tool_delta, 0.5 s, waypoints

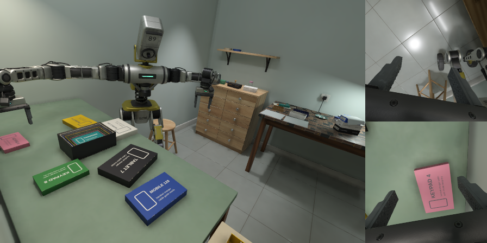R -687 410 681, 1 100 1, -56 1 -83, 102. L 168 365 1072, 0 100 0, -100 0 -5, 79. Base. Camera 526, 5 41 91, 99 -11 0

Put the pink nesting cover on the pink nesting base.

R398507500499500503500 L500500500 B500500500
